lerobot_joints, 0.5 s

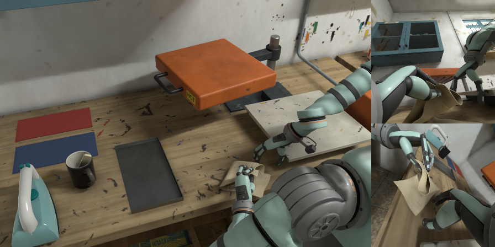R joints 96 32 -108 104 -139 34 -129, 412 47 46, -2 -2 -100, 50 87 -3, 47, tips 13 21 104, 18 81 105, 3 81 105. L joints 2 52 -55 117 60 57 -30, 367 146 78, 71 -65 -26, -53 -25 -81, 0, tips 12 -32 105, 18 -44 106, 3 -44 106. Torso joints 299. Camera -271 556 832, 75 -24 -61, -32 -95 -1
{"right_j1.pos": 95.6, "right_j2.pos": 31.8, "right_j3.pos": -108.0, "right_j4.pos": 104.3, "right_j5.pos": -138.9, "right_j6.pos": 34.0, "right_j7.pos": -128.8, "right_grip.pos": 59, "right_thumb_x.pos": 12.9, "right_thumb_y.pos": 21.0, "right_thumb_z.pos": 104.3, "right_index_x.pos": 17.7, "right_index_y.pos": 81.0, "right_index_z.pos": 105.3, "right_middle_x.pos": 3.4, "right_middle_y.pos": 80.8, "right_middle_z.pos": 104.9, "left_j1.pos": 2.4, "left_j2.pos": 52.0, "left_j3.pos": -54.5, "left_j4.pos": 117.2, "left_j5.pos": 60.0, "left_j6.pos": 57.3, "left_j7.pos": -30.4, "left_grip.pos": 0, "left_thumb_x.pos": 12.5, "left_thumb_y.pos": -32.2, "left_thumb_z.pos": 105.4, "left_index_x.pos": 18.3, "left_index_y.pos": -44.2, "left_index_z.pos": 106.1, "left_middle_x.pos": 3.3, "left_middle_y.pos": -44.1, "left_middle_z.pos": 105.7, "t1.pos": 298.8}

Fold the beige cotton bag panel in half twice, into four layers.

{"right_j1.pos": 95.6, "right_j2.pos": 31.8, "right_j3.pos": -108.0, "right_j4.pos": 104.4, "right_j5.pos": -139.0, "right_j6.pos": 34.0, "right_j7.pos": -128.8, "right_grip.pos": 59, "right_thumb_x.pos": 12.9, "right_thumb_y.pos": 20.7, "right_thumb_z.pos": 104.3, "right_index_x.pos": 17.9, "right_index_y.pos": 80.6, "right_index_z.pos": 105.4, "right_middle_x.pos": 3.4, "right_middle_y.pos": 80.8, "right_middle_z.pos": 104.9, "left_j1.pos": 2.5, "left_j2.pos": 50.9, "left_j3.pos": -55.3, "left_j4.pos": 114.6, "left_j5.pos": 54.1, "left_j6.pos": 58.5, "left_j7.pos": -31.3, "left_grip.pos": 0, "left_thumb_x.pos": 13.6, "left_thumb_y.pos": -44.4, "left_thumb_z.pos": 101.4, "left_index_x.pos": 17.2, "left_index_y.pos": -35.9, "left_index_z.pos": 103.1, "left_middle_x.pos": 3.6, "left_middle_y.pos": -39.9, "left_middle_z.pos": 103.9, "t1.pos": 298.8}
